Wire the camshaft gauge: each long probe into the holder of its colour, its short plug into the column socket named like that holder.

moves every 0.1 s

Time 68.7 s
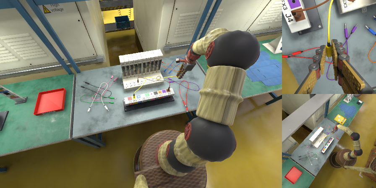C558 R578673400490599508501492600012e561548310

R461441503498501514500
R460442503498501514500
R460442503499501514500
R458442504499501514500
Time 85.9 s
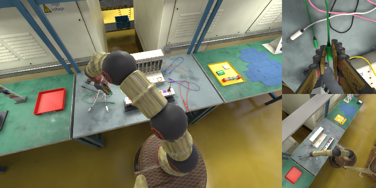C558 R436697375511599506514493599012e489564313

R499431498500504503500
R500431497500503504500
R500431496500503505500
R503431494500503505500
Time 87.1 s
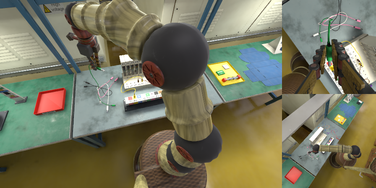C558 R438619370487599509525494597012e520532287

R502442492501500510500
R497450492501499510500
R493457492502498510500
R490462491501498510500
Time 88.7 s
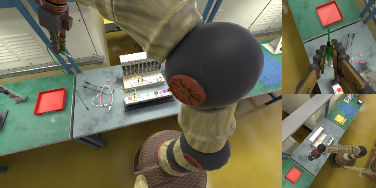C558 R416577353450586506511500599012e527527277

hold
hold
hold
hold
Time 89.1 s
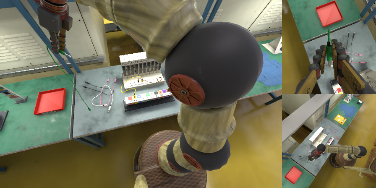C558 R416577353450586506511500599012e527527277

R504497499
hold
hold
hold
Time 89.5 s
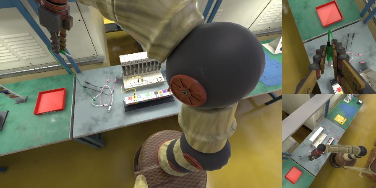C558 R416576353450586506511500599012e527527277

hold
hold
hold
hold
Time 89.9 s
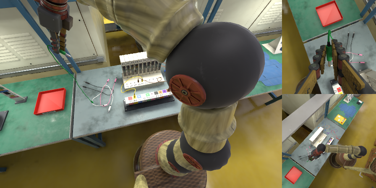C558 R416576353450586506511500599012e527527277

hold
hold
hold
hold
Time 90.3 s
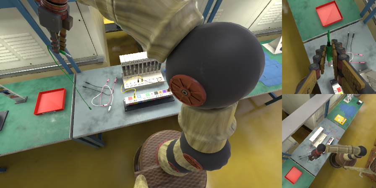C558 R416576353450586506511500599012e527527277

hold
hold
hold
hold
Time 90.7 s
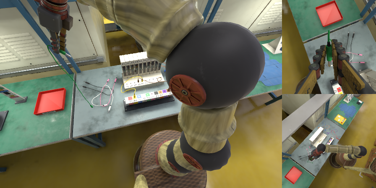C558 R416576353450586506511500599012e527527277

hold
hold
hold
hold
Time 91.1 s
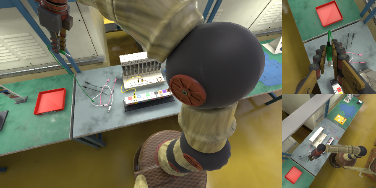C558 R416576353450586506511500599012e527527277

hold
hold
hold
hold
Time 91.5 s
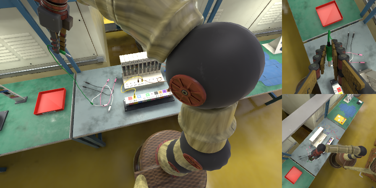C558 R416576353450586506511500599012e527527277

hold
hold
hold
hold
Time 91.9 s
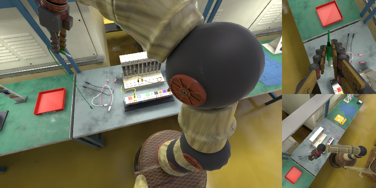C558 R416576353450586506511500599012e527527277

hold
hold
hold
hold
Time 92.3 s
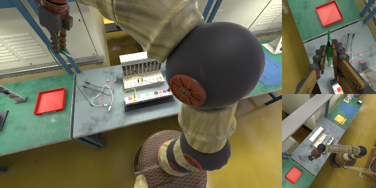C558 R416576353450586506511500599012e527527277

hold
hold
hold
hold
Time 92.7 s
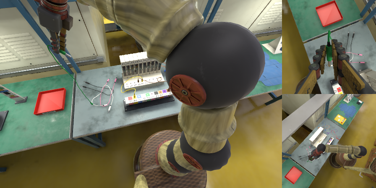C558 R416576353450586506511500599012e527527277

hold
hold
hold
hold
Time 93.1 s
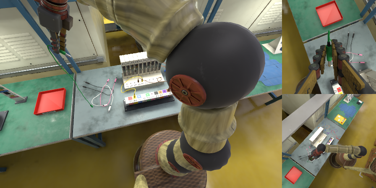C558 R416576353450586506511500599012e527527277

hold
hold
hold
hold
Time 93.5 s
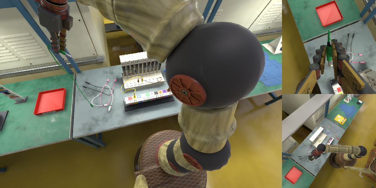C558 R416576353450586506511500599012e527527277

hold
hold
hold
hold
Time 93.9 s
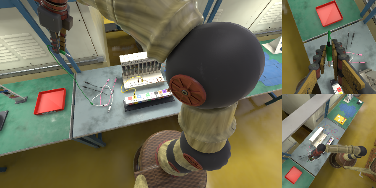C558 R416576353450586506511500599012e527527277

hold
hold
hold
hold
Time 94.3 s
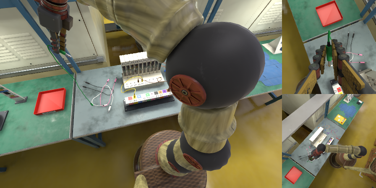C558 R416576353450586506511500599012e527527277

hold
hold
hold
R505492491500496502500
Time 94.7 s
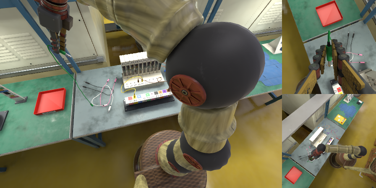C558 R416576353450586506511500599012e527527277

R508486483500492503500
R511479476500489503500
R511478473500489501500
R510487473500490499500
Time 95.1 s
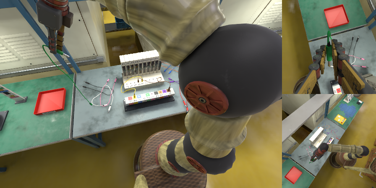C558 R419570345447585500498499600012e531525273

R508500477500491497500
R505510487500491495500
R503512496500492493500
R503510501501492491500
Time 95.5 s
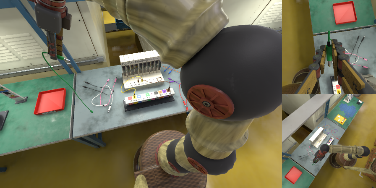C558 R421572340452587494487499599012e530525274

R503508502502493488500
R504504501504493483500
R504505500505493478500
R504505500506494476500
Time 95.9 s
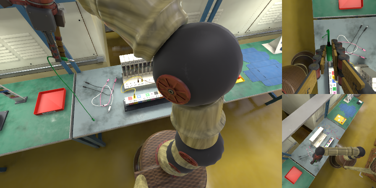C558 R422576340474597494476499597012e520528280

R504506500506496477500
R505508500505498482500
R507512499504500488500
R511518500502501493500
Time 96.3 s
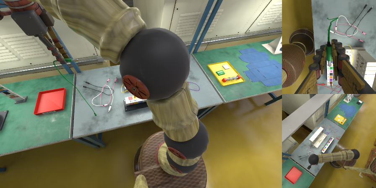C558 R424580341500600501472499596012e511532283

R514524502501501495500
R516531504501501496500
R519536506501502497500
R524537508501503498500
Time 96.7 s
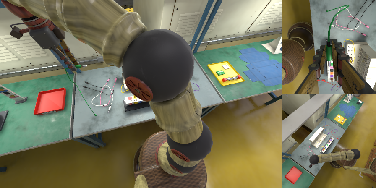C558 R429593343506600502474500597012e512532282

R531536511501503499500
R540533514500503500500
R548530517500503501500
R553527519500504503500
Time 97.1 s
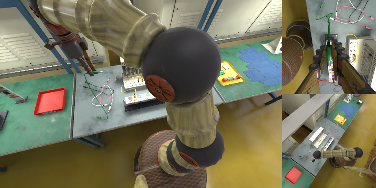C558 R444607349507600502479500598012e521530281

R555525520500505504500
R556525521500505505500
R555526521499505506500
R555527520499506507500
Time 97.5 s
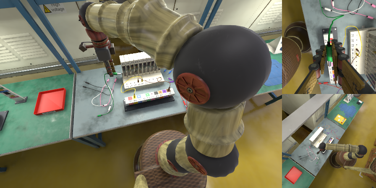C558 R465619357499600500485500599012e531528278

R554528520499507509500
R554529520500507511500
R553531521500508513500
R552531522500509516500
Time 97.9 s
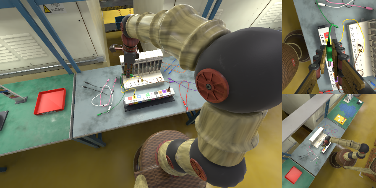C558 R484630365486599499494500600012e539528276

R551531523501510518500
R552531523502510520500
R552530523502511521500
R552530522503512523500
